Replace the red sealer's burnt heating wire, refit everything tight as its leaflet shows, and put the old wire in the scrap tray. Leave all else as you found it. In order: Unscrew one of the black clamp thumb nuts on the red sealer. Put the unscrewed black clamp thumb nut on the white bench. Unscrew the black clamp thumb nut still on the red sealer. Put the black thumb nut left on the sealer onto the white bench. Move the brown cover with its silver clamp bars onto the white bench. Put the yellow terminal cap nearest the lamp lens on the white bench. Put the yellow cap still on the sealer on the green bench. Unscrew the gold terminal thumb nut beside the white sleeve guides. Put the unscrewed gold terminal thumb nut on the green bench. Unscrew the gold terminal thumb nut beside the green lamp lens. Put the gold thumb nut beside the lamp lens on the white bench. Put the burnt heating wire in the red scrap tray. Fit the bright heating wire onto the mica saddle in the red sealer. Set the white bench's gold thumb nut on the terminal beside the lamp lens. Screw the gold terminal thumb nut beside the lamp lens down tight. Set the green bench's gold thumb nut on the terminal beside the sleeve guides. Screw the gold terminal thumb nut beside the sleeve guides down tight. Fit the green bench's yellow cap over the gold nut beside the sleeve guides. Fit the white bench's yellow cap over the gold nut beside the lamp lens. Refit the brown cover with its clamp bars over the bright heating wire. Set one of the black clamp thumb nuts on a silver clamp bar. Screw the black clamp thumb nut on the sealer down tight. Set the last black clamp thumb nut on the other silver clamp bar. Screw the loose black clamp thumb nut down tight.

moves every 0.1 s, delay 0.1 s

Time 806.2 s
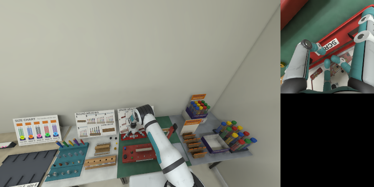C537 R486752393500600500486500599022t500481633i611464631m511515632r489515632l388464630e512606340

R532472500i503499497
R545483501
R552493502
R555499502
R554499502
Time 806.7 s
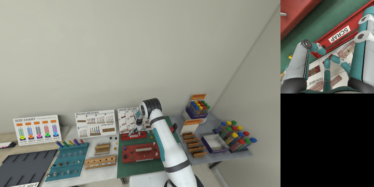C536 R503741395499600500486500599022t500481633i612463630m511516632r489515632l388464629e522594340

R554499502
R555499502
R555499502
R554499502
R554499502
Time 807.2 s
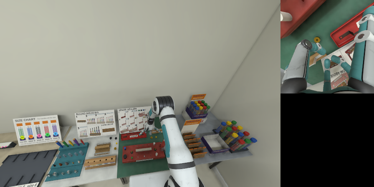C537 R532741396499600500486500599022t500481633i612463630m511516632r489515632l388464629e539591343

R554499502
R554499502
R553500504
R546500514
R536499524
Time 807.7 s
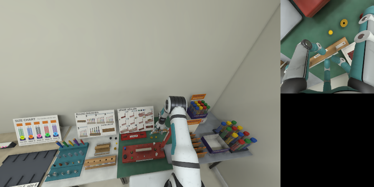C537 R561741398499600500486500599022t500481633i612463630m511516632r489515632l388464629e556592344

R520499527
R507499524
R500499514
hold
R500499499
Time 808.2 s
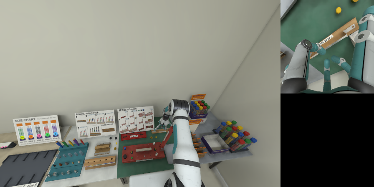C537 R571741410500600499486501599022t500481633i612463630m511516632r489515632l388464629e561600345

hold
R501500499t500502500i501500499m499499500r501499500
R500504499t500501500m500499500
R500510499t500503498i499501501m499498499r502498499l503501503
R501515500t500502500i501500498m499498500r501498500l499500500
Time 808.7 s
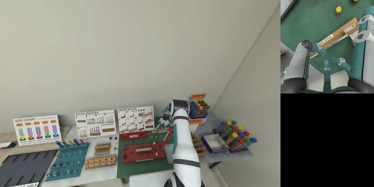C537 R571742410500600500486500599021t500482633i611464631m511515632r489515632l388464629e561601346

R501516500t500501499i502499498m499499499r501499499l500500501
R501515499t500500501m500500501r500500501l499499499
R501513499t500501500m499500500r500499500
R501509499t500502499i500500499m499498499r501498499l502500502
R500506499t500500501i502500498m500499500r500499500l500501500
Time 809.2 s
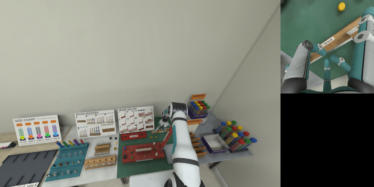C537 R571750411500600500486500599017t500484632i611464631m510514632r490513632l387463629e561608347

Ri503499497l500500499
R500500500t500499501i504499496m500500501r500501501
hold
Ri503499497
Rt500502500i503499497m499499500r501499500l499500500
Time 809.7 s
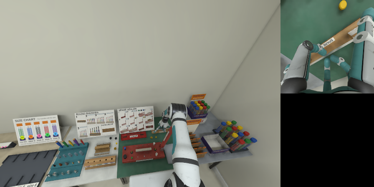C537 R571752411500600500486500599016t500484633i610464632m510513633r491513633l388463629e561609348

Rt500505500m497496500r503496500
Rt500505500i502499498
Rt500505500m497496500r503496500
Rt500505500m497496500r503496500
Rt500505500m496496500r503496500
Rm495495501r504495501
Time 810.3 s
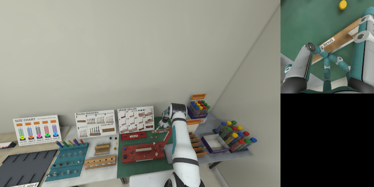C537 R571752411500600500486500599005t500491633i611464631m507508633r493508633l387463629e561609348

Rt500502498m498498497r502498497
Rt500503496i498501501m497497495r503497495l503501503
Ri495502504m497498495l506502505
Rt500505497i494502505m496497497r504497497l506502505
Ri497501503l506502505
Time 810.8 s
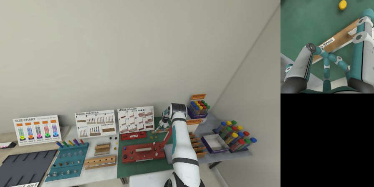C537 R571752411500600500486500599002t500492633i607465634m507506633r493507633l390464632e561609348

Ri499500501l506502505
Rl506502505
Rm496497497l506502504
R501497499l503501502
R501494499
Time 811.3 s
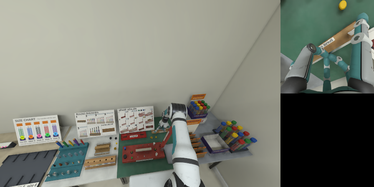C537 R571752411500600500486500599002t500492633i603466638m507507633r494507634l399467639e561609348

R500492499i499500501l502501501
R500492499
R500491499
R500491499r504496496l503501502
R500491499
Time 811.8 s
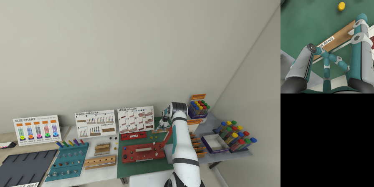C537 R571748411500600500486500599002t500492633i602467639m507507634r494507634l403469641e561606347

R500490499
R500486499
R500482499
R500480499
R500482499
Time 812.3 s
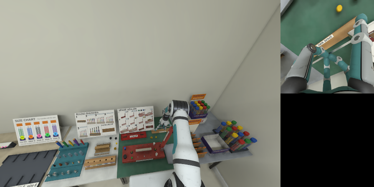C537 R571742411500600500486500599002t500492633i602467639m507507634r494507634l405469643e561601346

R501489499
hold
R500499499
hold
hold
hold
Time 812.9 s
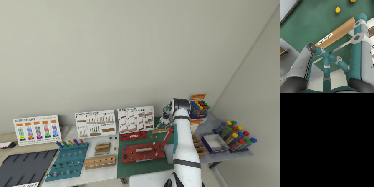C537 R571737411500600500486500599002t500492633i602467639m507507634r494507634l405469643e561597345

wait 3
R500486496
R500475491
R500477477
R497487465
R483494467
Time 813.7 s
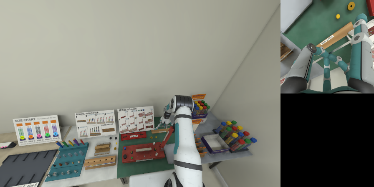C537 R571730404500600500486500599002t500492633i602467639m507507634r494507634l405469643e561589342

R467498476
R458500483
R456499487500501500500
R456499488
R457499488
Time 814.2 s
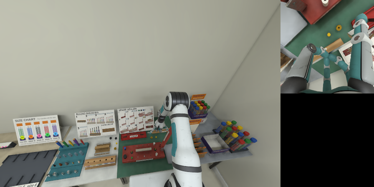C537 R552729393500600500487500599002t500492633i602467639m507507634r494507634l405469643e552580338

R457499487
R456499488
R456499488
R457499486
R460499482
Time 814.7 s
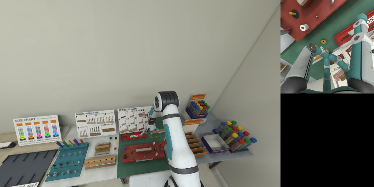C537 R528729387500600500487500599002t500492633i602467639m507507634r494507634l405469643e538578336

R464499477
R472499468
R480499461
R490499457
R497499455
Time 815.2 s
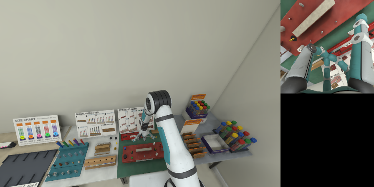C536 R513729371500600500487500599002t500492633i602467639m507507634r494507634l405469643e527574331

R501499454
R502500457
R503505468499501500500
R502508480
R501507490
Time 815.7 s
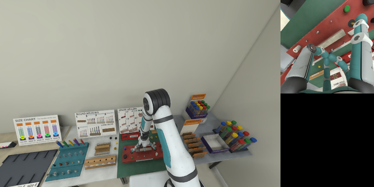C536 R513730351500600500488500599002t500492633i602467639m507507634r494507634l405469643e523569326

R501502497
hold
hold
hold
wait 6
Re502501496
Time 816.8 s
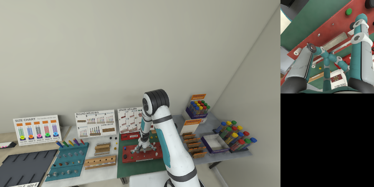C536 R513732349500600499488501599002t500492633i602467639m507507634r494507634l405469643e522570327

R502498500e504502492
R502498499e505502490
Re505502489
Re505504487
Re505505486
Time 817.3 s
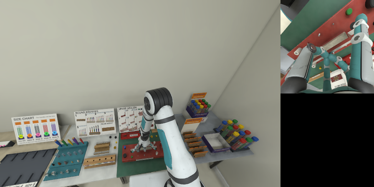C536 R513725349500600500488500599002t500492633i602467639m507507634r494507634l405469643e524565323

Re506505486
Re506505486
Re505506486
Re505506488
Re504505490
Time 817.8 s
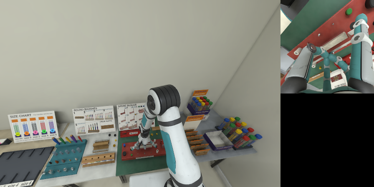C536 R513715349500600500488500599002t500492633i602467639m507507634r494507634l405469643e527557315

R501500500e503505492
Re502504495
R501500499
hold
hold
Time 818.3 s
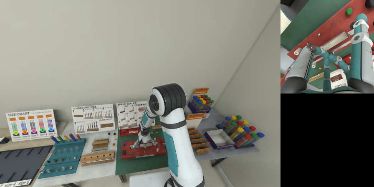C536 R513710349500600499488501599002t500492633i602467639m507507634r494507634l405469643e529554311

hold
R501501500
R501503500500501500500
R501504500
R501505499500499501500
R501506499
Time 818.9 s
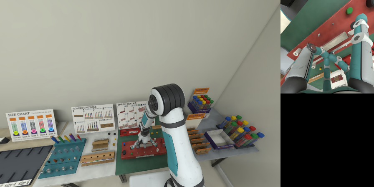C536 R513711350500600499489501599002t500492633i602467639m507507634r494507634l405469643e528555313

R501505499
R501504499
R501505499
hold
hold
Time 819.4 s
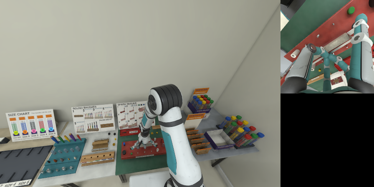C536 R513714350500600499488501599002t500493633i602467639m507507634r494507633l405469643e527557315

hold
R502496499
R502492499
R502489499
R501490499
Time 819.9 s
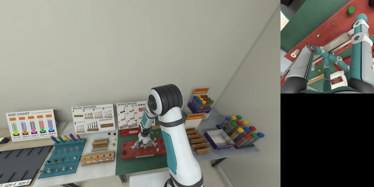C536 R513713350500600499488501599002t500493633i602467639m507507634r494507633l405469643e528556314

R500493499
hold
hold
hold
R501501500500501500500
R501502500
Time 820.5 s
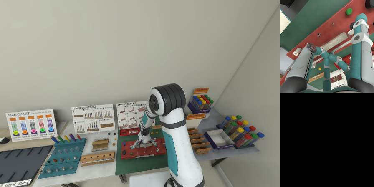C536 R513710350499600499488501599001t500493633i602467639m507507634r494507633l405469643e529554312

R501504499
R501505499501499500500
R501505499
R501504499
R501505500
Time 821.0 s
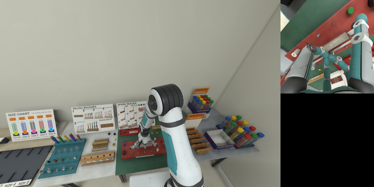C536 R513713350500600500488500599001t500493633i602467639m507507634r494507633l405469643e528556314

R501505499
R501503499
hold
hold
R501495499
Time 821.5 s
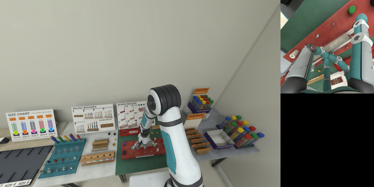C536 R513715350500600500488500599002t500493633i602467639m507507634r494507633l405469643e527557315

R502491499
R502489499
R501490499
hold
hold
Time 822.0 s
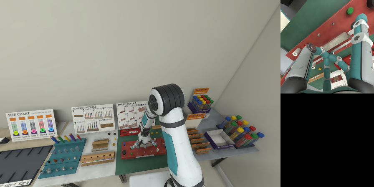C536 R513711350500600500488500599001t500493633i602467639m507507634r494507633l405469643e528554312

hold
hold
R501500499500501500500
R501501499
R501503499
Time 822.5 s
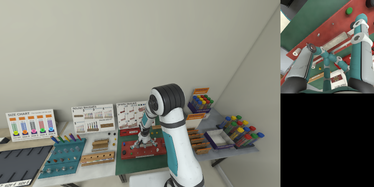C536 R513711350500600500489500599001t500493633i602467639m507507634r494507633l405469643e528554312

R501505500500499500500
R501505500
R501504499
R501504499
R501505499
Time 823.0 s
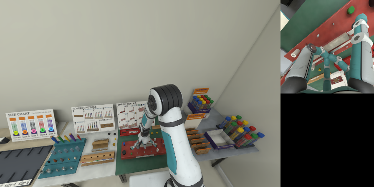C536 R513714350500600500488500599001t500493633i602467639m507507634r494507633l405469643e527556314

hold
hold
hold
R502496498
R502492498
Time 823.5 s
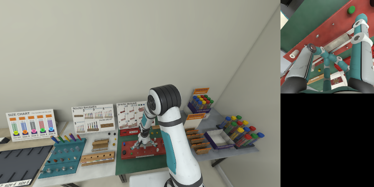C536 R513714350500600500488500599002t500493633i602467639m507507634r494507633l405469643e527557315

R502490499
R501490500
R500493500
hold
hold
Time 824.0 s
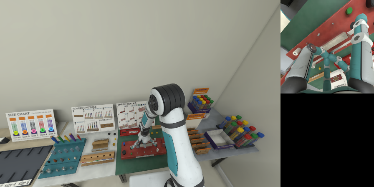C536 R513710350500600500488500599001t500493633i602467639m507507634r494507633l405469643e528554312

hold
R501501499500499500500
R501502499
R501504499
R501505499500501500500
R501505499
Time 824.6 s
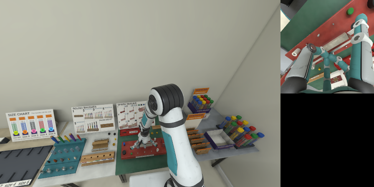C536 R513712350500600500487500599001t500493633i602467639m507507634r494507633l405469643e528555313

R501504500
R501504499
R501505499
hold
hold
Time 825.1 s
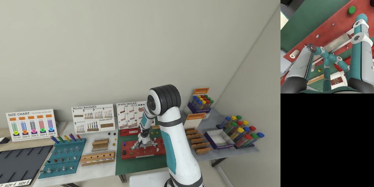C536 R513715350500600500488500599002t500493633i602467639m507507634r494507633l405469643e527557315

hold
R502496499
R501491499
R501489499
R501490499
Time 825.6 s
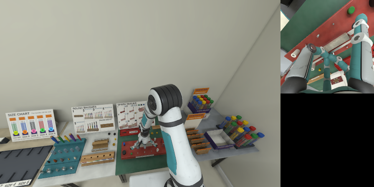C536 R513713350500600500488500599001t500493633i602467639m507507634r494507633l405469643e527556314

R501493500
hold
hold
hold
R501500499
R501501499500499501500
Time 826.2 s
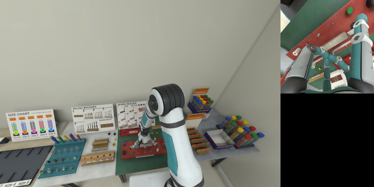C536 R513711350500600500488500599001t500493633i602467639m507507634r494507633l405469643e528555312

R501502499
R501501499500501500500
R501502499
R501503499
R501504499
